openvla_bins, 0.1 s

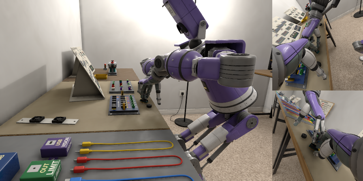R 42 44 975, -20 97 -10, -57 -20 -79, 2, tips 16 34 123, 16 56 124, 7 45 63, -10 43 56. L 82 43 895, -2 96 26, 46 24 -85, 96, tips 15 12 123, 21 -106 124, 4 -105 126, -13 -107 122. Base. Camera 317, 1 -96 -26

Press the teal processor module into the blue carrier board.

128 128 128 128 128 128 14 128 128 128 128 128 128 128 128 128 128 128 128 128 128 128 128 128 128 255 128 128 128 128 128 128 128 128 128 128 128 128 128 128 128
